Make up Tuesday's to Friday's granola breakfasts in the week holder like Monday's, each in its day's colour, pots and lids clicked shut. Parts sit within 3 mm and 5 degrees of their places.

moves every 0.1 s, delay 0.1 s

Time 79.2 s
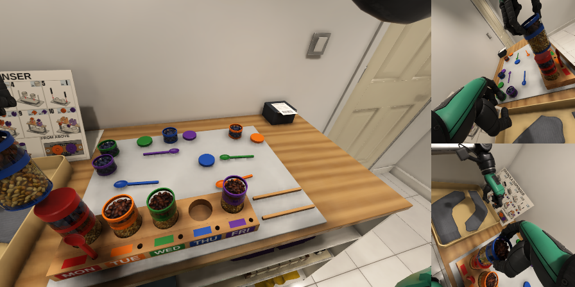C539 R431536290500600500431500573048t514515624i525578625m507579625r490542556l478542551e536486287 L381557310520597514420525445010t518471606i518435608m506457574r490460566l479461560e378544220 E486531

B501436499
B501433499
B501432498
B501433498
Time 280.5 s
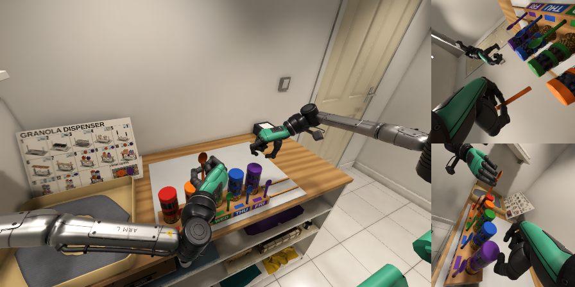C533 R546596376475597500403475498015t517526606i517568608m507544575r490541566l479539560e602541302 L493579345454500589411502454000t517465606i519445608m506456571r490459563l479460557e417546274 E477531

hold
hold
hold
hold
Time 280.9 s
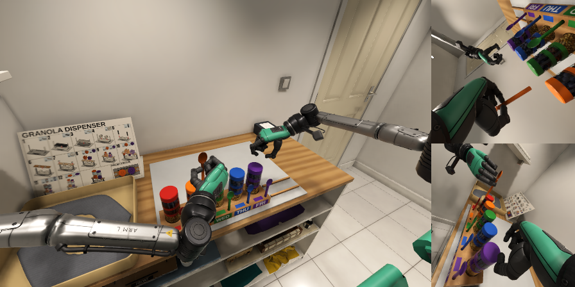C533 R545596376475597500403475498015t517526606i517568608m507544575r490541566l479539560e602541302 L492579345454500589411502454000t517465606i519445608m506456571r490459563l479460557e416546273 E477531

hold
hold
hold
hold
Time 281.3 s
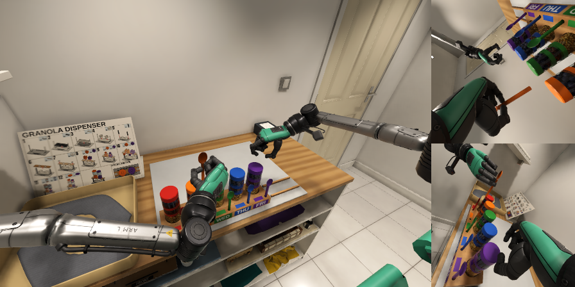C533 R545596376475597500403475498015t517526606i517568608m507544575r490541566l479539560e602541302 L492579345454500589411502454000t517465606i519445608m506456571r490459563l479460557e417546274 E477531

L501508500
L501519500
L502533500e506526499
L503543501e506538495
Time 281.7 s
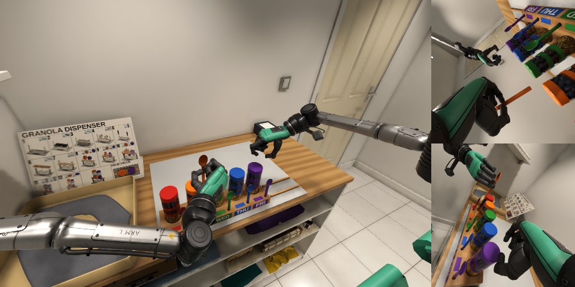C533 R545596376475597500403475498015t517526606i517568608m507544575r490541566l479539560e602541302 L493584345454500589411502454000t517465606i519445608m506456571r490459563l479460557e418551274 E477531

L505550502500501500500e506548490
L506550502e510544490
L505545501e510539489
L504537501e510530490
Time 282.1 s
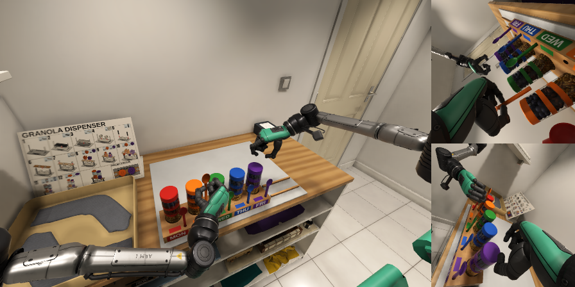C533 R545596376475597500403475498015t517526606i517568608m507544575r490541566l479539560e602541302 L495604346455500589411502455000t517465606i519445608m506456571r490459563l479460557e422569270 E477531

L501527500
L501517500
L500508499
L500503500
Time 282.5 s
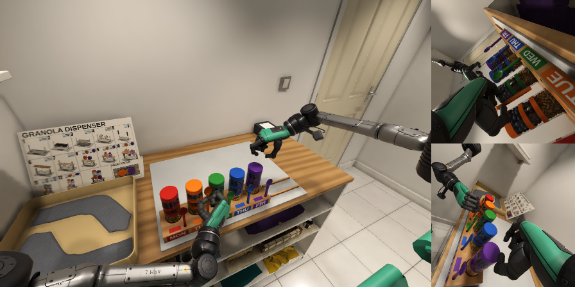C533 R545596376475597500403475498015t517526606i517568608m507544575r490541566l479539560e602541302 L496614346455500589411502455000t517465606i519445608m506456571r490459563l479460557e424575268 E477531

hold
hold
L500505497
L500510495e500510494
